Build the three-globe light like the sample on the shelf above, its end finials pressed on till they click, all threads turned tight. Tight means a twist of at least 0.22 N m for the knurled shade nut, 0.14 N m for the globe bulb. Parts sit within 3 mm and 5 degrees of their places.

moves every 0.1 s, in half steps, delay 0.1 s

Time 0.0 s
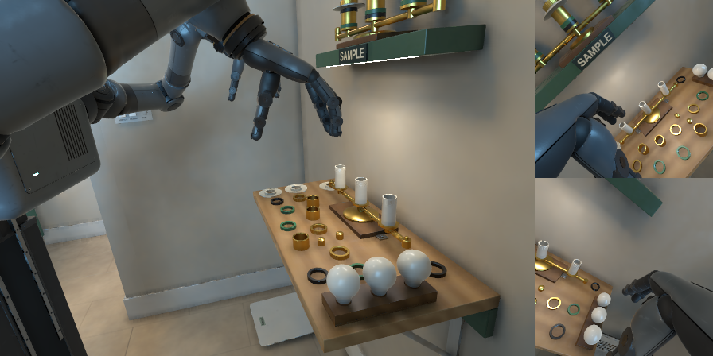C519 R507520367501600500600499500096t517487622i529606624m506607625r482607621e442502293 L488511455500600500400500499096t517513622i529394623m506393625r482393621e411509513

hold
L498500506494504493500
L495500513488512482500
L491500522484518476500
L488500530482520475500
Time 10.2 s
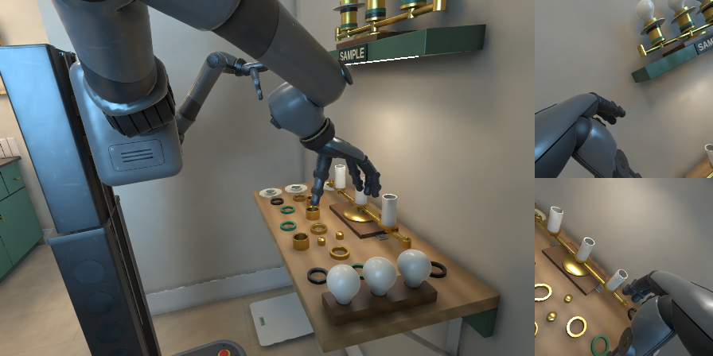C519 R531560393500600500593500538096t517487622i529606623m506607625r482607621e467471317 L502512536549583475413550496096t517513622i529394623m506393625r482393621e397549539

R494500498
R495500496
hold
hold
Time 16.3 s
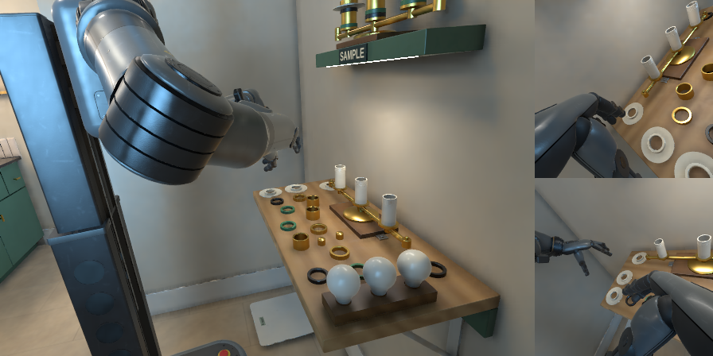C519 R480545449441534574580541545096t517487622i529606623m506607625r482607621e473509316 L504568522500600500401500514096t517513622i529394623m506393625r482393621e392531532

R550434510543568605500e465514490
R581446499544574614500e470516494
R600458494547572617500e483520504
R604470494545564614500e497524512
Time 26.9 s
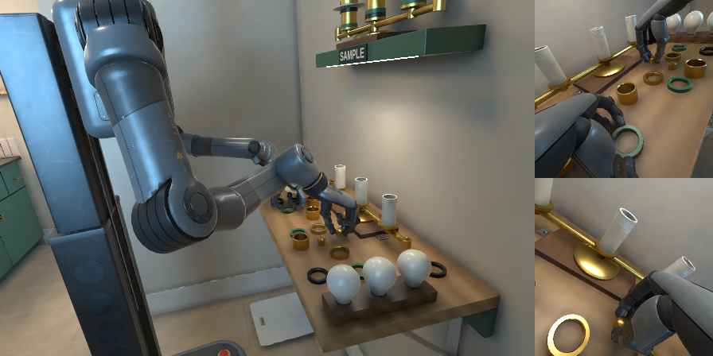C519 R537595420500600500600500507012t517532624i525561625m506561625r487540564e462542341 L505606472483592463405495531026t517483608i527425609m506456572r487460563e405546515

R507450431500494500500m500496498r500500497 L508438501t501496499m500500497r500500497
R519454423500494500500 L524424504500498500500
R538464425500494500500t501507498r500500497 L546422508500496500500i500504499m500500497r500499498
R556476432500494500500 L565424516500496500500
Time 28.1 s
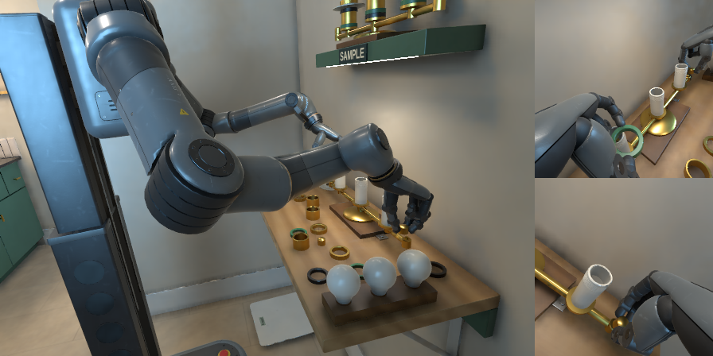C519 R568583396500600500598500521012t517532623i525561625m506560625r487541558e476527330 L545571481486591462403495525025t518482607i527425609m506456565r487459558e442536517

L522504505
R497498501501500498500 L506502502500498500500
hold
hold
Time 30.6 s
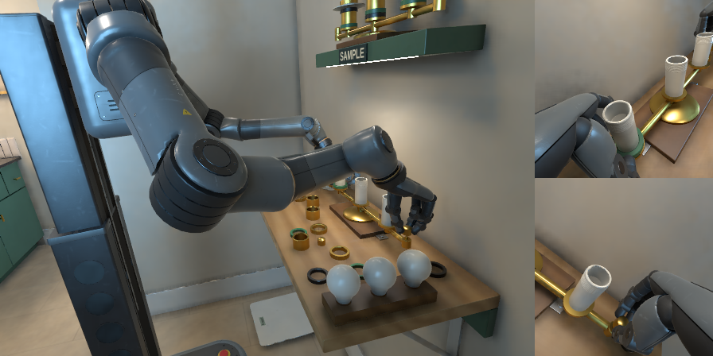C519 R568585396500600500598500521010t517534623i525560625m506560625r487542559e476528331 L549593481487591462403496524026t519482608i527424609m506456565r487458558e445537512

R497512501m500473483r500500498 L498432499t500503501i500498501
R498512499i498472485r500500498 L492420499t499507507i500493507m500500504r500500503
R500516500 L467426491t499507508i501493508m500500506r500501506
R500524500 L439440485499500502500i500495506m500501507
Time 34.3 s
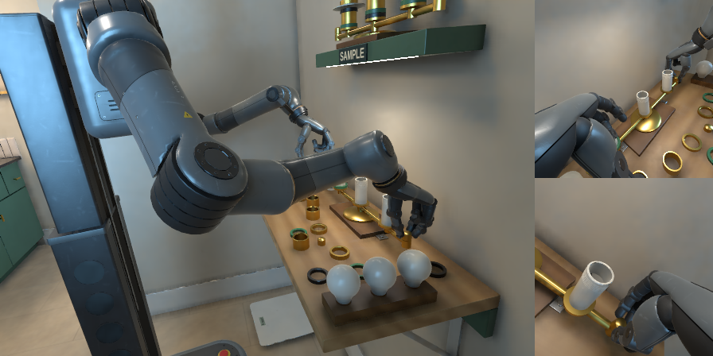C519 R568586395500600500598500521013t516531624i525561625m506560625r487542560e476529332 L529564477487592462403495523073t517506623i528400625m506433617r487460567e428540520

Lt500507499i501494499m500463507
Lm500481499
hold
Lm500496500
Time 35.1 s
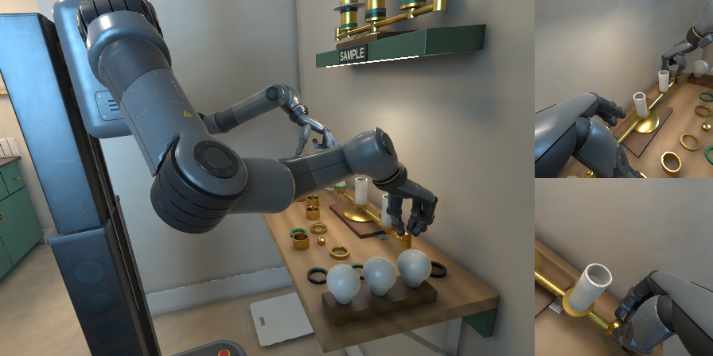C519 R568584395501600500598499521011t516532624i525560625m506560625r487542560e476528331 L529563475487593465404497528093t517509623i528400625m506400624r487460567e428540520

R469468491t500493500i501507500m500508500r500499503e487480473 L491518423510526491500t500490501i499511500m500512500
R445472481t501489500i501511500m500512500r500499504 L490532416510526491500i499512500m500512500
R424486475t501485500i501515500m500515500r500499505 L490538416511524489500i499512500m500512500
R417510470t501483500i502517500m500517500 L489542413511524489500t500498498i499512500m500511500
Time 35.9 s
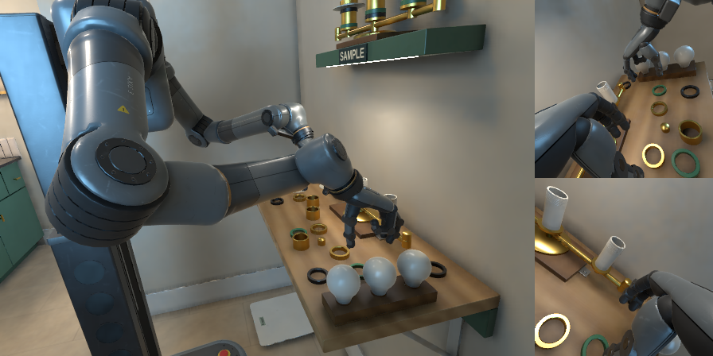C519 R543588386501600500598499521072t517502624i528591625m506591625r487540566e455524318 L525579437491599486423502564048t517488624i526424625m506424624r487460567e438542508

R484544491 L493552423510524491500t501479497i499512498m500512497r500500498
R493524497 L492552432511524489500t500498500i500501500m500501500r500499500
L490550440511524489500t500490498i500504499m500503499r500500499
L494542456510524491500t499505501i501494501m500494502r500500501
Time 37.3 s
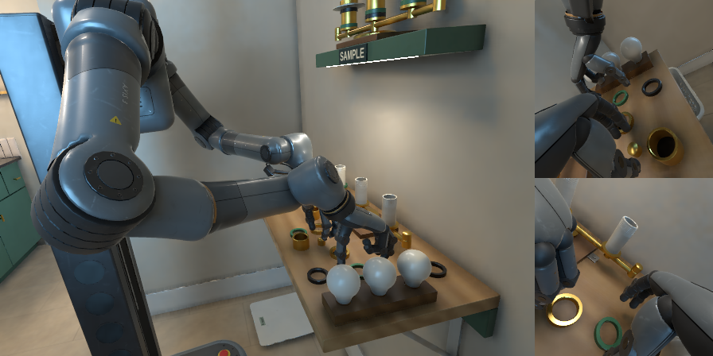C519 R541594385500600500598500521075t517500624i528592625m506592624r487540566e453526319 L523595418500600500446500584040t517481624i526425625m506425625r487460567e445542498

L499500502
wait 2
R499518502t500504500i500496500m500494500 L504514500t500494500i500505500m500505500
R498534504t500510500i499491500m500489500 L506528500
R498538504t500511500i499490500m500488500e502514512 L504532500m500505500
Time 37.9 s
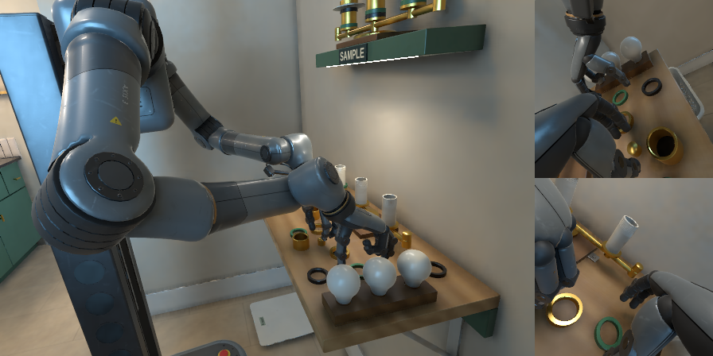C519 R541597385500600500598500521071t517502624i528590625m506589624r487540566e452528321 L523598418500600500446500584035t517479624i526428625m506427625r487460567e446542498

R500532500t500510500i499490500m500488500 L500528500t500495500i500505500m500505500
R500518500t500510500i499490500m500488500 L500516500t500496500i500505500m500505500
Rt500510500i499488500m500488500 L500504500t500496500i500505500m500505500
Rm500490500 Lt500496500i500505500m500505500
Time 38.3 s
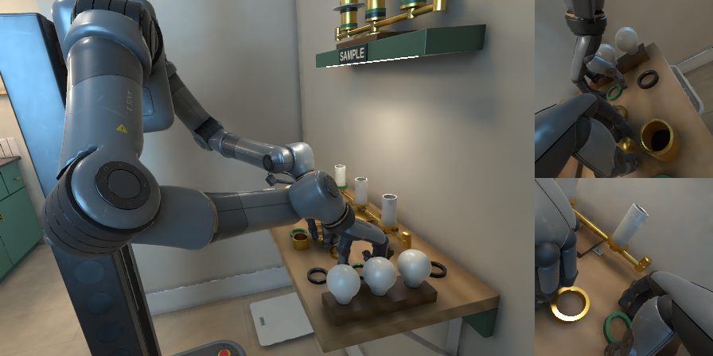C519 R541601386501600500598499521051t516511624i527581625m506576625r487540566e453529322 L523602418500600500446500584025t517474624i525433625m506433625r487460567e445542497

R499512497t501506500i499488499m500499500 Lt500496500i500505500m500505500
Rt501502499i500500499m500499499 Lt500495500i500505500m500505500
Rt501505499m500498498r500500497 Lt500494500i500505500m500505500
Rm500497499 L502500501t500494500i499505500m500505500
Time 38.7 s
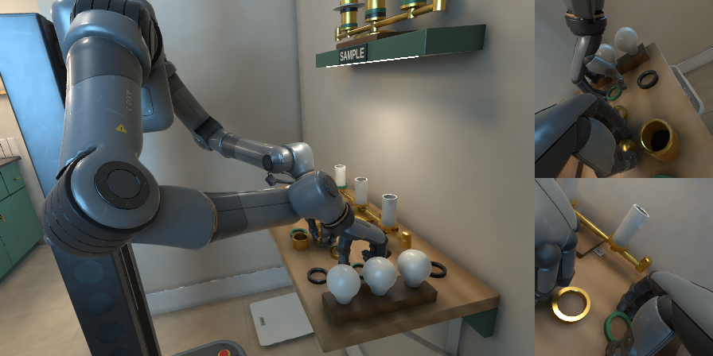C519 R541601386501600500598499522042t516513624i526571625m506571625r487540566e453529322 L523602418500600500446500584016t517471624i525438625m506439625r487460567e445542497

Rt501508499i500500501m500494499r500500497 L502494501500498500500t500496499i500501500m500501500
Rt501507500r500500497 L501480507500488500500t501492497i500503498m500502498r500500498
R499508497 L499466519500478500500i500503498r500500497
R497502497 L492454540498474499500t501491498i500506499m500505498
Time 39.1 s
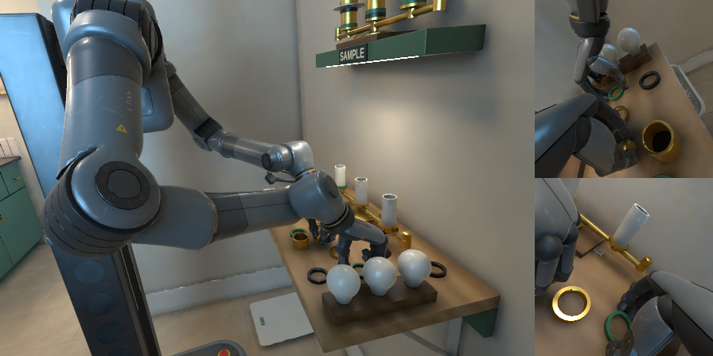C519 R541601386501600501598499522041t516513623i526571625m506570624r487540562e453529322 L523599420500600500441500581013t517469624i525439625m506440625r487460566e443544498

R499490497i500501500r500501498 L491446559498474499500r500500497
R501476498499498502500 L490444576499474502500r500500497
R501460503500494500500t499505499m500496499 L490444587499472502500
R502442510498494499500i500498499 L491448594500472500500r500500497
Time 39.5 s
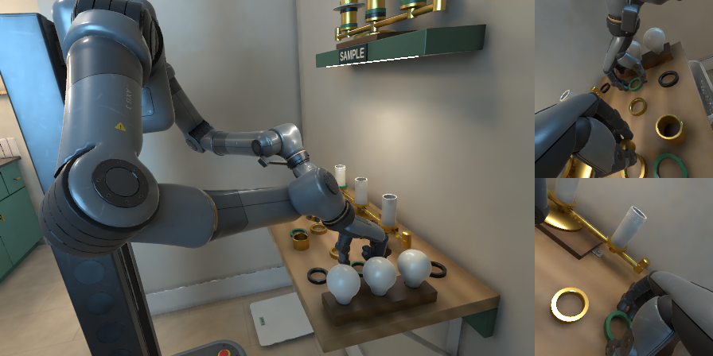C519 R541598386500600500598500522041t517514624i526573625m506570625r487541560e453527320 L521589432500600500428500569013t517469624i525440626m506441625r487460562e435545504

R506428518499494502500r500500501 L494454597502474501500
R514418530500494500500t500505500 L500460600502474501500
R522416542500494500500 L503466601499474502500r500499499
R528424553499494502500e558488511 L510472602499474502500
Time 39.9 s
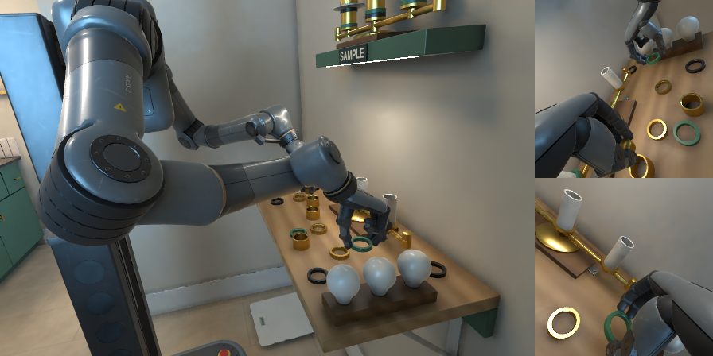C519 R543581391501600500596499527041t516514623i526572624m506571625r487541561e460521318 L520577456500600500413500550013t517469624i525440626m506441625r487460559e424543516

R536430560500492500500 L517478605500472500500
R545442564500492500500t501504500i500498500m500497500 L527488602500472500500
R554456564500494500500t501504500i500497500m500497500 L536500600502474501500
R560474558500494500500t500505500i500498501m500499501r500499506 L550512592502474501500
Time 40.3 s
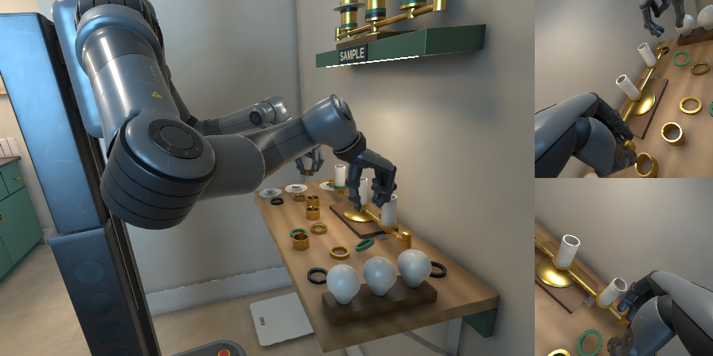C519 R552567404500600500595500532033t517519623i526570624m506566624r487541561e475522325 L525574479500600499405500531013t517469624i525440626m506441625r487459559e422541521

R558490544500494500500t500505500i500497500 L556524578500474500500
R534498523t500505500i500497500 L537518541501484498500
Rt500505500
Rt500501500i500501500m500499500
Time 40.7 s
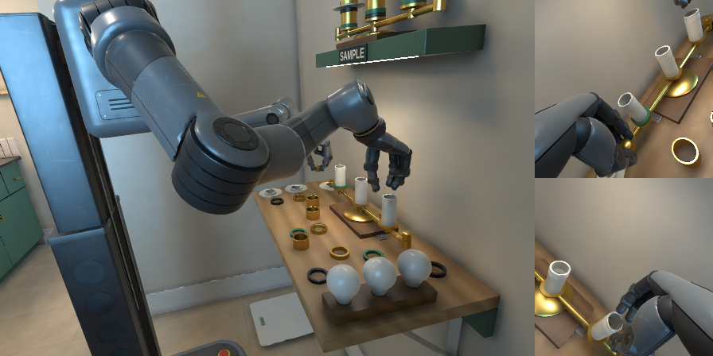C519 R562564412500600499594500535026t517524623i525567624m506566625r487540566e483523331 L534577492499600499401500517013t517469624i525440626m506441625r487459559e425540521

R496498498t500501500i500500501m500500499 L496496498t501490498i500505498r500499500
R500498500500500500500t500501499i500500501m500499499 L510498506500494500500t501487496i499507497m500506497r500499499
Rt500506499i500497500m500498499r500500498 L525498513500486500500t501486496
Rt500501500i500498499m500501500r500500501 L539510516500484500500r500499498
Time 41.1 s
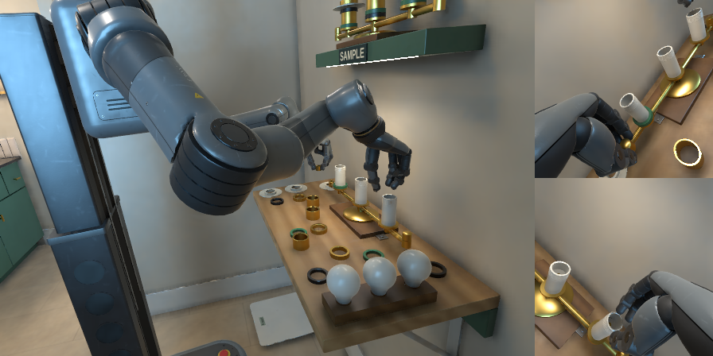C519 R561564412500600500594500535022t517527623i525567625m506565624r487540567e483523331 L535577493500600500401500513012t517469624i525440625m506441625r487458558e427540519

Rt500503500i500497499m500499500r500500499 L547526522500482500500m500506498
Rt500499501i500501500m500501501r500500501 L539534516501482498500
L522534509501484498500
L509522504501490498500
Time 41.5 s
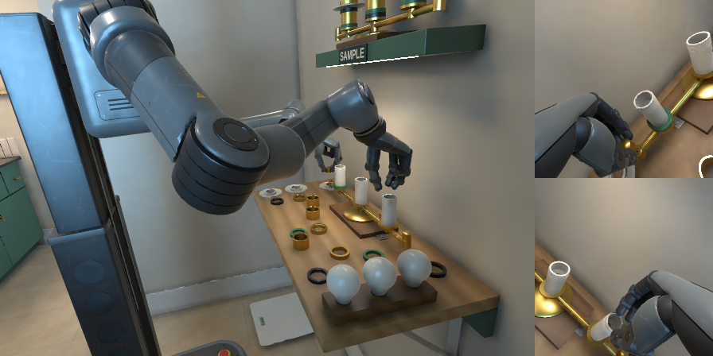C519 R561564411500600500594500535018t517529623i525564624m506564624r487540566e483523331 L543582496500600500400500501012t516469624i525440625m506441625r486457557e432541516

L502508501501496498500
hold
hold
L502508501
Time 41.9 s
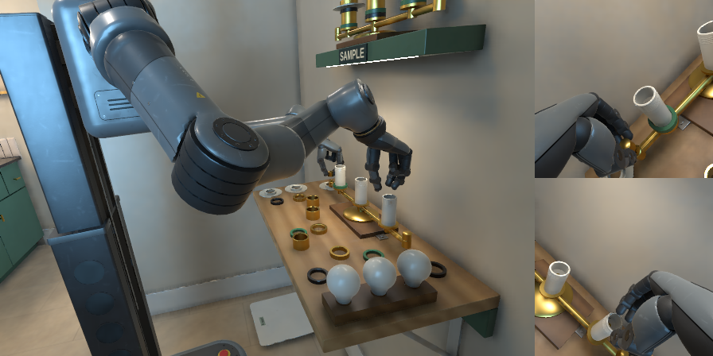C519 R561564412500600500594500535020t517528624i525566625m506565625r487540567e483523331 L544585497501600500400501497012t516469624i525440625m506441625r486457557e433542514

L505518504t503474491i499514495m500512494r500501501
L503518503t506458479i498523490m500520489r500501502
L502514501t509448467i498529485m500526484r500500501
L500514500i498529485m500526484
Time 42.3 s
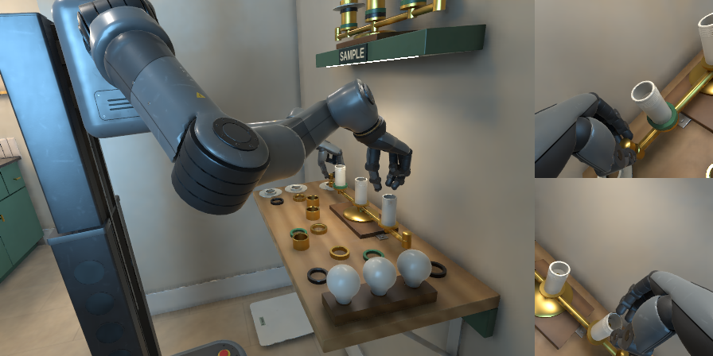C519 R561564412500600500594500535021t517528624i525566625m506565625r487540567e483523331 L545588498501600500400501497010t516467624i525441625m506441625r487458558e433542514

L500512500i498530484m500527483r500499499
L500516500r500500499
L501524503
L499530502
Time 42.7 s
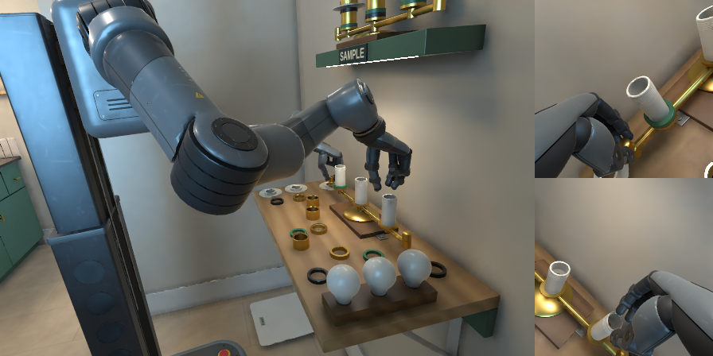C519 R561564411500600500594500535021t517528624i525566625m506565625r487540567e483523331 L545590497501600500400501497009t514466623i525441625m506441625r486457557e433542513

L499534502
L500534504t512449466i498528485r500500499
hold
L500520504
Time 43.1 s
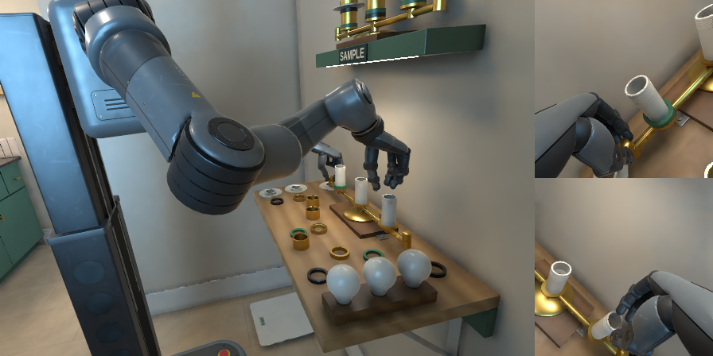C519 R560564411501600500594500535021t517528624i525566625m506565625r487540567e483523331 L545591497503600500400503497009t513467623i524442624m506441624r486457557e433542512

L498508504
L500502504
L500500504
hold
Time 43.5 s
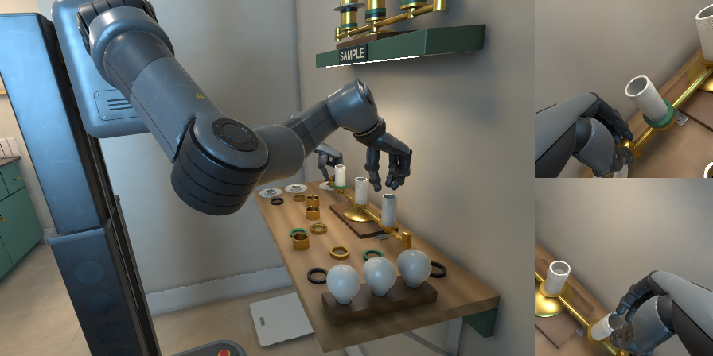C519 R561564411500600500594500535021t517528624i525566625m506565625r487540567e483523331 L545590497501600500400501497009t513467623i524442624m506441625r486457556e433542513

L501500503
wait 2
L501498503t511453472i498524488m500524486
Lt510459478i498521490m500521488r500499499
L501496503t509465484i499518493m500518491r500499498
L499492502t507471489i499514495m500515493
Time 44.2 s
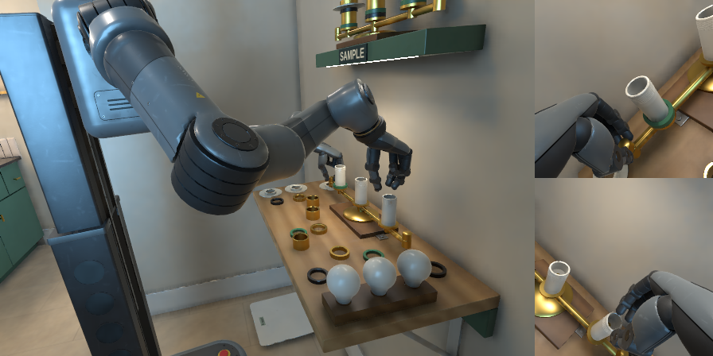C519 R561564411500600500594500535021t517528624i525566625m506565625r487540567e483523331 L545590497501600500400501497009t513467623i524442624m506441625r486457556e433542513

L499488502t506478493i499511496m500511495r500499498
L499486502t504486496i499508497m500508496
Lt503490497i500506498m500506497r500499500
Lt502491498i500505499m500505498r500500501
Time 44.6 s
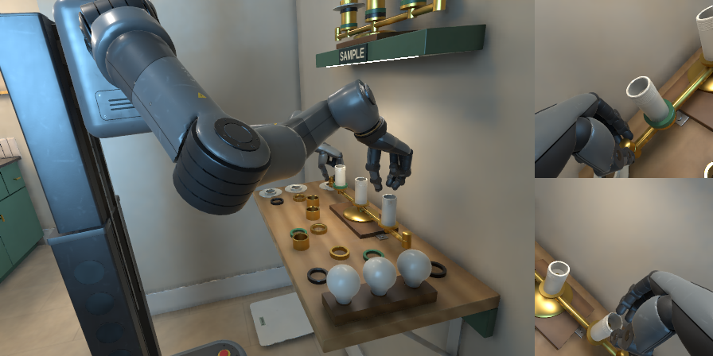C519 R562564412500600500594500535021t517528624i525566625m506565625r487540567e483523331 L545590497500600500400500497011t514468624i525441625m506441625r486457554e433542513

Lt502492498m500504498r500501503
Lt502493498i500505498r500501503
Lt501495499i500504499m500503499
L500488500t500498500i500502500m500501500r500500499
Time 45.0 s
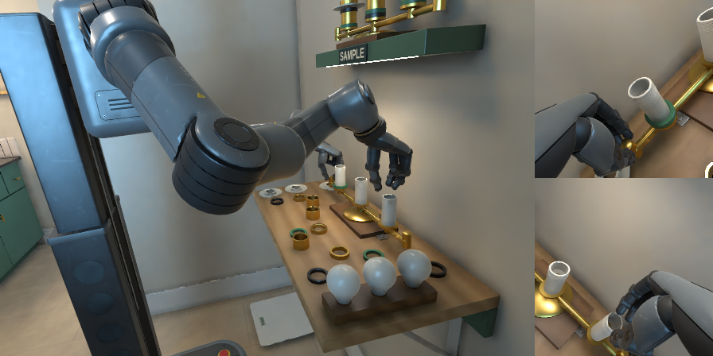C519 R561564412500600500594500535021t517528624i525566625m506565625r487540567e483523331 L545589497500600500400500497012t515468624i525439626m506440625r486457557e433542513

L500482500t499500500i500499500m500499500r500499498
L498478499t500501500m500498500
L494476498499498502500t500504500i500495500m500495500r500500501
L482474492499486502500t502508500i501492500m500491500r500502506
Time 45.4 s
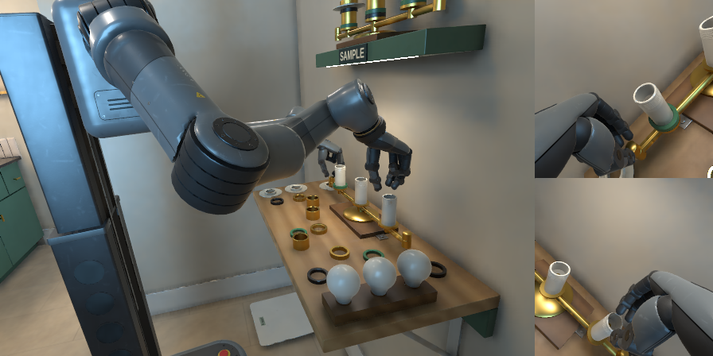C519 R561564412500600500594500535021t517528624i525566625m506565625r487540567e483523331 L545585498501600500400501496014t514469624i525439626m506440625r486457555e433541514

L466478488500472500500t502512499i501488499m500487499r500502507
L458484482500466500500t502515499i501485499m500485499r500502507
L457490478500464500500t501517499i502483499m500483499r500501505
L460500470500464500500t500513500i501487500m500486500r500501504e477518467
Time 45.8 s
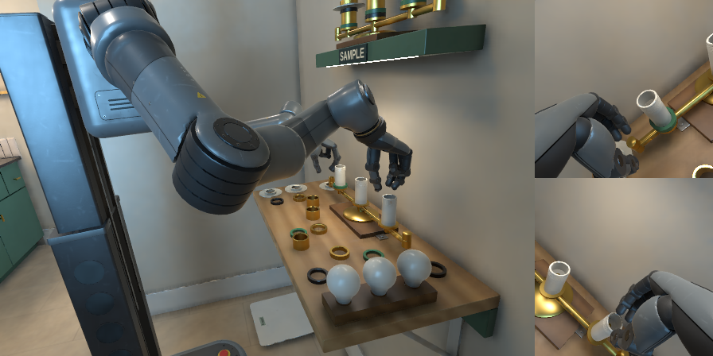C519 R561564412500600500594500535021t517528624i525566625m506565625r487540567e483523331 L539581495500600500402500479036t516480624i526427625m506427624r487459562e428545510

L466508468500464500500e482518464
L470516468500464500500m500497500e487518458
L473524465499464502500i500499500r500500501e491516455
R500500500 L478528465499466502500e499510456
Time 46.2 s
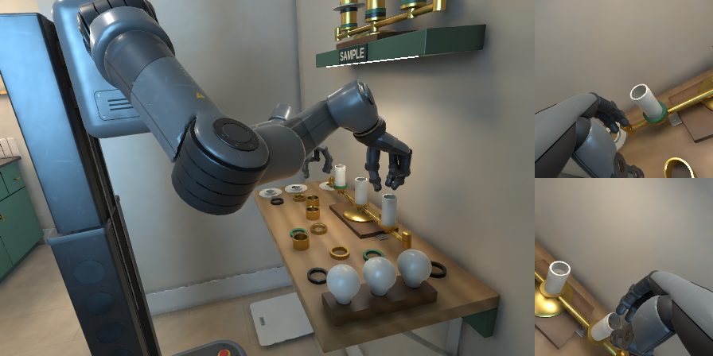C519 R561564412500600500594500535021t517528624i525566625m506565625r487540567e483523331 L530582489501600500412501452062t516493623i527415625m506414624r487460566e423549502

L482530464500466500500e504506469
L487530469500464500500e514500482
L491530475500464500500e521498487
L495524481500466500500e526496489
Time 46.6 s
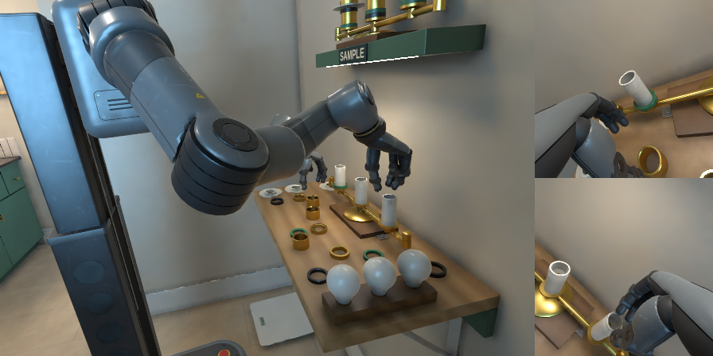C519 R561564412500600500594500535021t517528624i525566625m506565625r487540567e483523331 L526589481500600500431501428063t516493624i527414625m506414624r487460567e426550494

L497518486500468500500e525496491
L499510493498480499500e518496494
L499504497
hold
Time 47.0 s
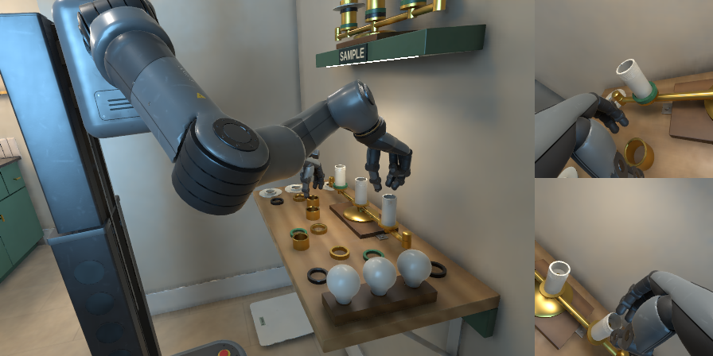C519 R561564411500600500594500535021t517528624i525566625m506565625r487540567e483523331 L525593478501600500446501416063t516493624i527414625m506414624r487460567e429550493

hold
L499510497t501494500i500505500m500505500e504498506
L499522497t501488500i499511500m500511500e504498510
L498526499t500488500i499511500m500512500e506498511
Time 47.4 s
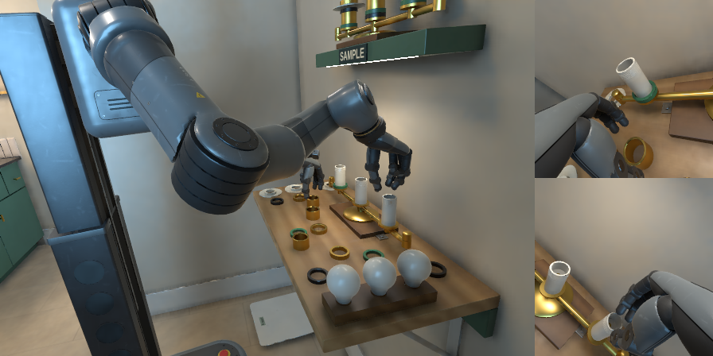C519 R561564412500600500594500535021t517528624i525566625m506565625r487540567e483523331 L525594477501600500446500416058t517490624i527417625m506416624r487460567e430549494

L498526499t500489500i499512500m500512500e506496511
L500524500t500490500i499511500m500511500e506496511
L500520500t500491500i499506500m500505500e506496511
L500512500499500502500t500499499i500501499m500499499e504498506
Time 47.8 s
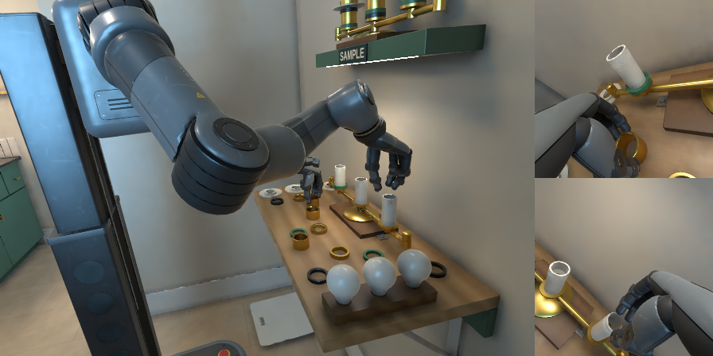C519 R561564412500600500594500535021t517528624i525566625m506565625r487540567e483523331 L525599477501600500446501416035t517480624i526429625m506429625r487460567e431548497

Lt501494499i500502499m500500499r500500497e501498503
Lt501494498m500501499
Lt501492498i500505499m500504499r500500497
L497502501t501492499m500505499r500500497
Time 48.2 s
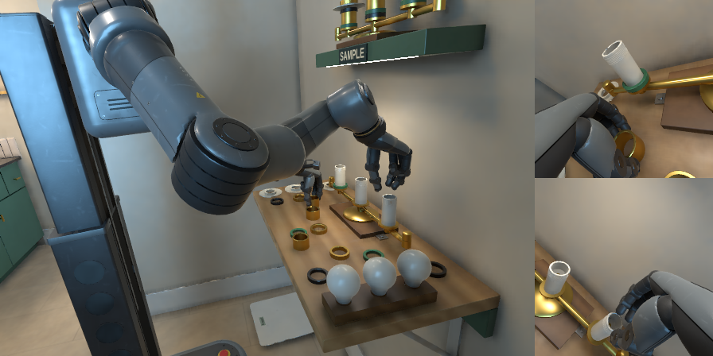C519 R561564412500600500594500535021t517528624i525566625m506565625r487540567e483523331 L525600477500600500446500416036t517480623i526428625m506428624r487460564e431548497

Li500506499r500500497
L500498500r500500497
L500494500
L500484500m500503500r500500497
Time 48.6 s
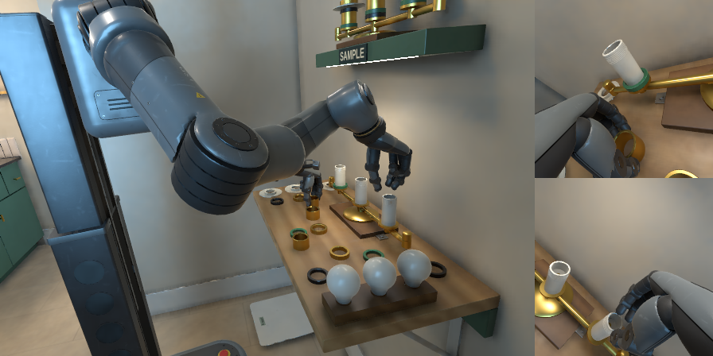C519 R561564412500600500594500535021t517528624i525566625m506565625r487540567e483523331 L525600477500600500446500416035t517480624i526429625m506429624r487460561e431548497

L500474500
L500464500501508498500
L500454500500516500500r500499498
L502448501502524501500
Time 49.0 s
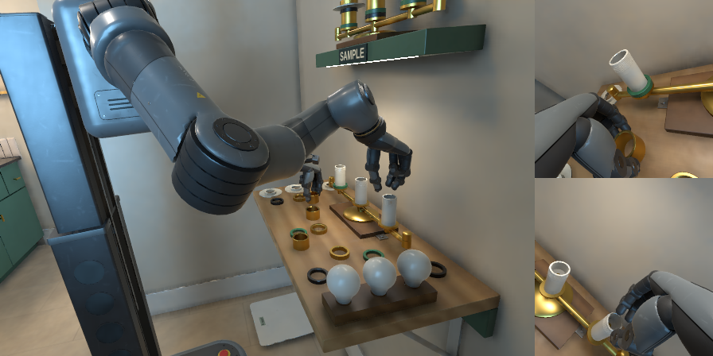C519 R561564412500600500594500535021t517528624i525566625m506565625r487540567e483523331 L525595477501600500443500418035t517480624i526429625m506429625r487460558e431548498

L506442500502532501500
L511442500500536500500r500498499
L515442500500538500500e509484541
L519444501500536500500
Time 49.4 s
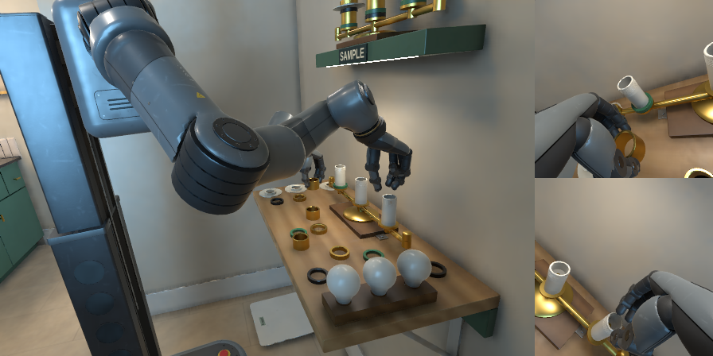C519 R561564412500600500594500535021t517528624i525566625m506565625r487540567e483523331 L527581477500600500424500435035t517480624i526429625m506429625r487458556e431545507

L523446503500536500500
L531450504500536500500
L535456504500536500500
L543462507500534500500
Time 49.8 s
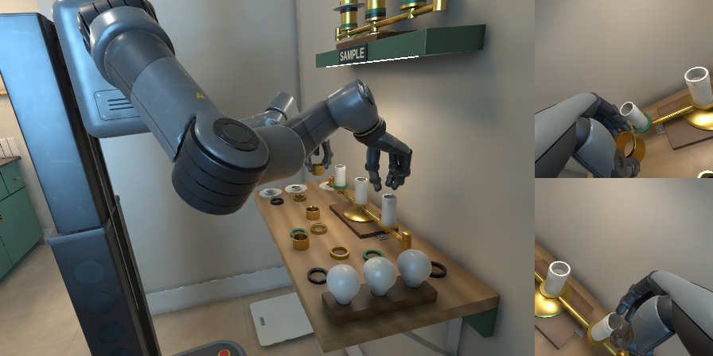C519 R561564412500600500594500535021t517528624i525566625m506565625r487540567e483523331 L532571478500600500410500456035t517480624i526429625m506429625r486457556e434542512

L549472507500536500500
L550486510502536501500
L544498510500534500500
L535502510500534500500
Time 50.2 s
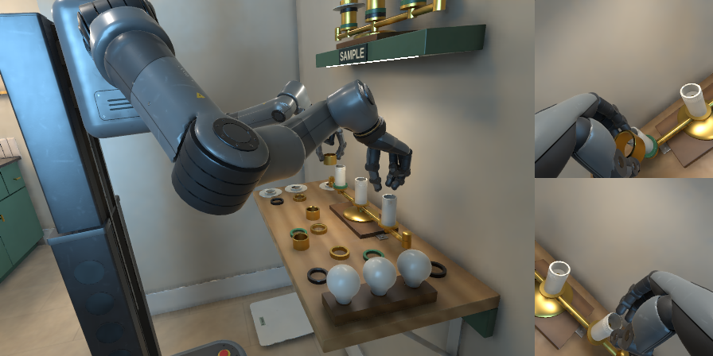C519 R561564412500600500594500535021t517528624i525566625m506565625r487540567e483523331 L544565479500600501401500486035t517480624i526429625m506429625r486457556e442535517

L525504508501534498500
L511502505499520497500
L502498501498506499500
hold
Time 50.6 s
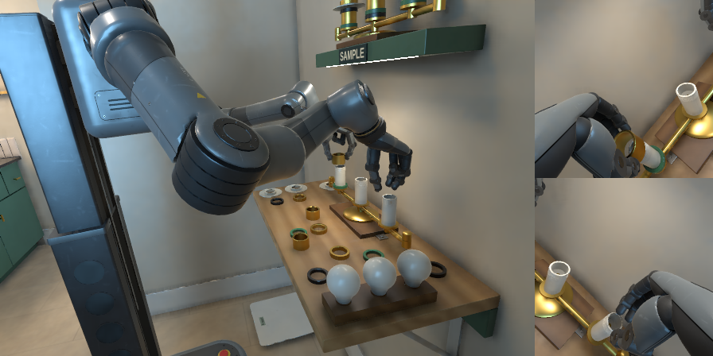C519 R561564412500600500594500535021t517528624i525566625m506565625r487540567e483523331 L549566481501600500400501505035t517480624i526429625m506429625r486457556e444533520

L500500500
hold
L504502500
L507506499
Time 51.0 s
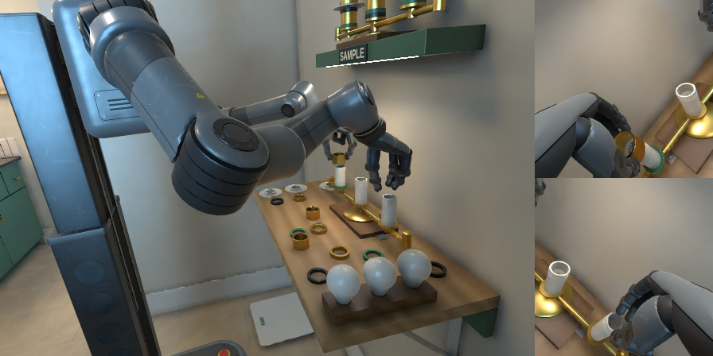C519 R561564412500600500594500535021t517528624i525566625m506565625r487540567e483523331 L548566481500600500400500505035t517480624i526429625m506429625r486457556e444533520

L505508498
L501508498
L498512499
L497520501
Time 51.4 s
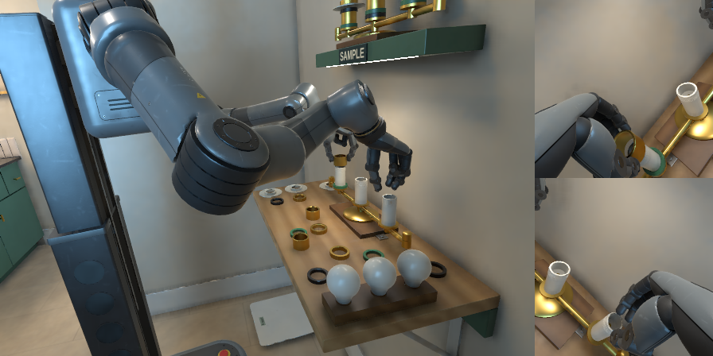C519 R561564412500600500594500535021t517528624i525566625m506565625r487540567e483523331 L550567480500600500400500505035t517480624i526429625m506429625r486457556e444533519

L500532500e498502499
L502544501
L502554501
L500560500
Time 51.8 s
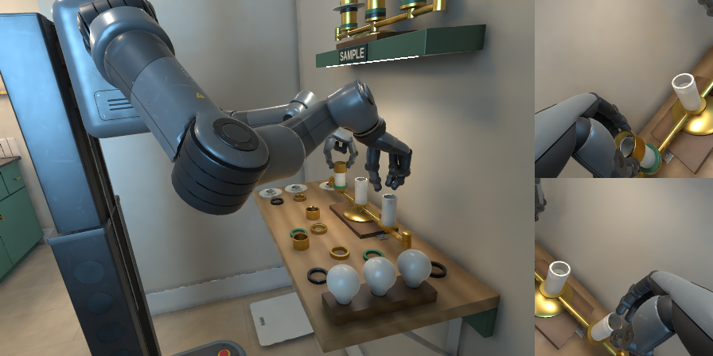C519 R561564412500600500594500535021t517528624i525566625m506565625r487540567e483523331 L550576481500600500400500505035t517480624i526429625m506429625r486457556e443535518

L500544500
L499524502i500504500m500504499
hold
hold
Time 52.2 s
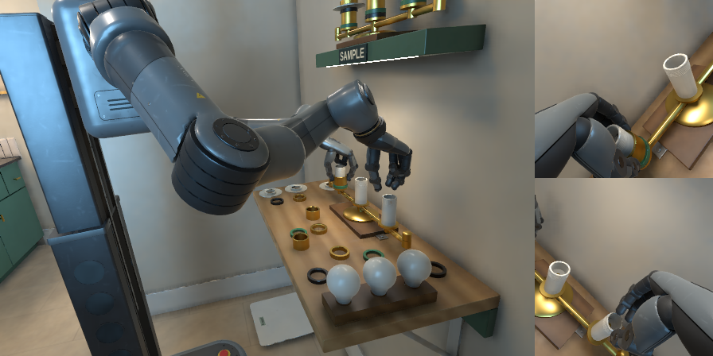C519 R561564412500600500594500535021t517528624i525566625m506565625r487540567e483523331 L550584480500600500400500505035t517480624i526429625m506429625r486457556e442536516

L500502500
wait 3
L500492500t501493499m500503499
L500480500t500497500i500502500m500501500
L500456500t500501500i500499500m500499500
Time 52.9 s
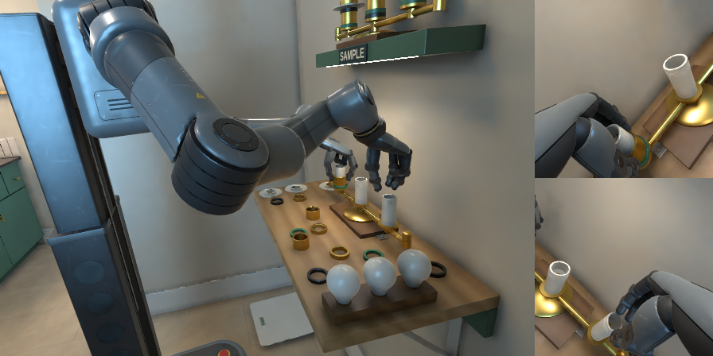C519 R561564412500600500594500535021t517528624i525566625m506565625r487540567e483523331 L549583480500600500400500505035t517480624i526429625m506429625r486457556e442536516

L496438500t500501500
L476426494t500502500i500498500m500498500
L453426489t500502500i500498500m500498500
L433448485t500505500i501493500m500494500r500501503
